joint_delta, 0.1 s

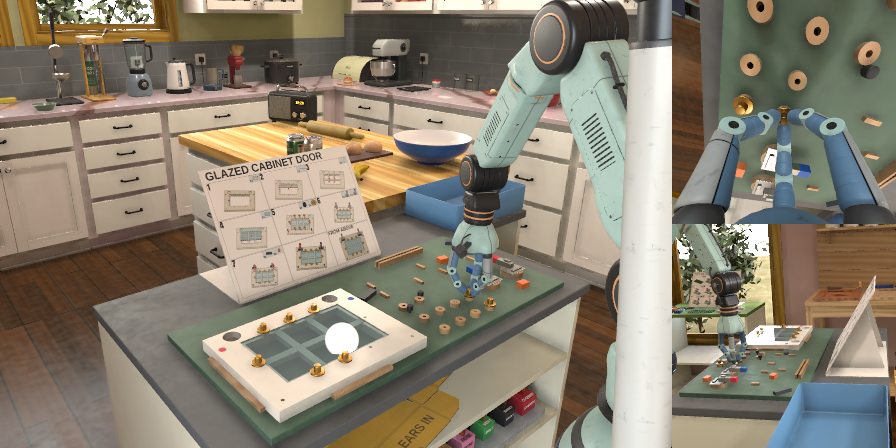R joints 23 24 114 6 35 -16, 397 -175 45, 1 1 -100, 98 -21 1, 10, tips 0 -13 147, 11 7 147, -11 6 147. Torso joints 274. Base. Camera -227 728 586, 71 -60 -35, -64 -77 0

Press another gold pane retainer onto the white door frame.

R500501500500500500490t500507497i493495495m509495495
